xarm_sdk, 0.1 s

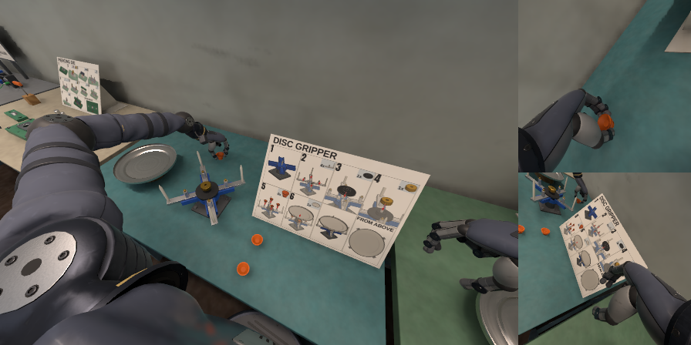R 380 -199 246, 0 0 -100, 70 71 0, 46, tips 15 16 124, 24 77 126, 6 77 125, -10 40 66, -22 39 59. L 566 497 61, 0 -1 -100, -94 35 0, 22, tips 15 -27 124, 24 -63 125, 6 -65 126, -10 -43 56, -22 -42 51. Base. Head 30 46. Camera 120 40 586, 60 35 -72, 50 -87 0
right.set_servo_cartesian([379.8, -199.4, 246.2, 179.8, 0.1, 135.3])
right.set_gripper_position(406)
right.move_thumb(15.0, 16.2, 124.5)
right.move_index(24.2, 76.9, 125.7)
right.move_middle(6.2, 77.3, 125.1)
right.move_ring(-9.7, 40.1, 65.8)
right.move_little(-21.6, 38.8, 59.4)
left.set_servo_cartesian([565.9, 496.7, 61.1, 179.9, -0.3, -110.3])
left.set_gripper_position(193)
left.move_thumb(15.3, -27.3, 124.2)
left.move_index(23.6, -63.1, 125.3)
left.move_middle(6.0, -65.0, 125.6)
left.move_ring(-10.3, -42.8, 55.8)
left.move_little(-21.9, -41.9, 51.1)
base.move(0.0, 0.0, 0.0)
head.move(29.9, 46.0)

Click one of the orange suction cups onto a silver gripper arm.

right.set_servo_cartesian([379.8, -199.5, 246.1, 179.8, 0.1, 135.3])
right.set_gripper_position(404)
right.move_thumb(14.5, 16.7, 124.4)
right.move_middle(6.2, 77.4, 125.1)
right.move_ring(-9.7, 40.1, 65.9)
right.move_little(-21.4, 38.8, 59.5)
left.set_servo_cartesian([562.8, 493.1, 74.4, 180.0, -0.3, -110.3])
left.set_gripper_position(62)
left.move_thumb(14.3, -37.3, 121.3)
left.move_index(22.7, -59.7, 124.3)
left.move_middle(6.0, -58.0, 122.6)
left.move_ring(-10.3, -43.7, 55.3)
left.move_little(-21.4, -41.9, 51.1)
base.move(0.1, 0.0, 0.0)
head.move(29.8, 46.0)
